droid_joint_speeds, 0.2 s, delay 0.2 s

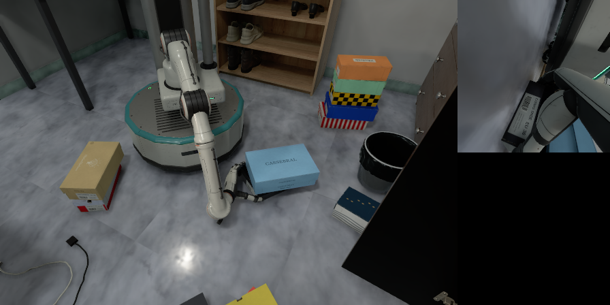R joints -3 99 52 -101 -114 -19, 465 233 38, -16 91 -39, -98 -18 -1, 136, tips 23 -28 168, 29 158 171, 6 161 170, -18 161 166, -40 152 143. Torso joints 6. Base. Camera 1247 -62 1060, -70 17 -70, 25 97 -2

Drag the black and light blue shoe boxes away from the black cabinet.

[0.00, 0.00, 0.00, 0.00, 0.00, 0.00, 0.00, 0.000, 0.000, 0.000, 0.000, 0.000, 0.000, 0.000, 0.000, 0.000, 0.000, 0.000, 0.000, 0.000, 0.000, 0.000, 0.000, -0.023, -0.008, 0.04]
